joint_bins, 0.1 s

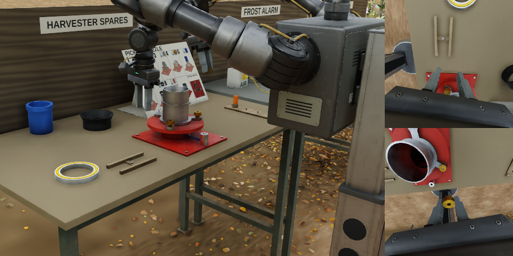R joints 125 -2 -127 77 -69 57 -25, 520 -76 257, -28 -3 -96, 12 -99 0, 26. L joints 115 24 -119 97 -69 20 60, 551 214 173, 1 0 -100, 98 -20 1, 38. Torso joints 747. Base. Camera -401 1177 565, 58 -75 -33, -78 -62 3

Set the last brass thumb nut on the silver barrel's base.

128 127 127 126 128 129 127 1 128 128 128 127 128 128 127 89 128 130 128 128
